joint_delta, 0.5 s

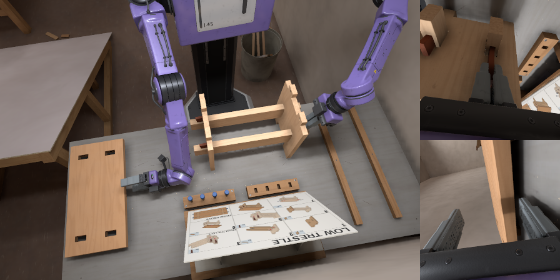R joints 76 -6 -14 47 -42 -94 87, 530 -461 67, -4 -99 -12, 0 12 -99, 88. L joints 98 63 69 105 -47 -72 -42, 484 213 200, -3 -44 -90, 100 -6 0, 8. Torso joints 767. Base. Camera 819 -171 1031, -39 4 -92, 20 98 -4

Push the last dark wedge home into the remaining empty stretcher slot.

R501500500501500500500500 L445483501481460552471492 B500500500
